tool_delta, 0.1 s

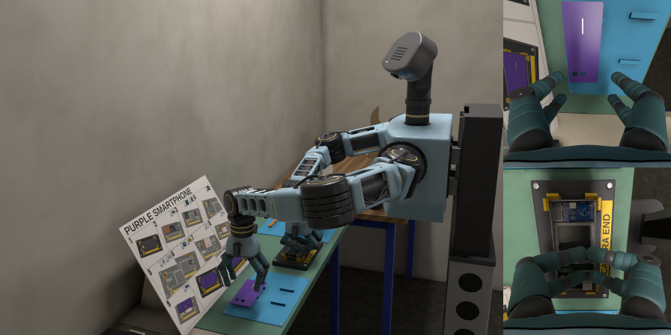R 131 682 1359, 11 96 26, 92 0 -39, 0, tips 19 -7 108, 19 7 108, -19 10 110, -19 -10 109. L -44 638 1107, 0 100 0, 94 0 -35, 63, tips 19 40 131, 19 -40 131, -19 -40 131, -19 40 131. Base. Camera 1512, -1 29 96, 100 4 0

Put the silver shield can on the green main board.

R499500504500499500500t500500500i500500500m500497498r500503498 L500500500500500500501t500499500i500500500m500500500r500500500 B500500500
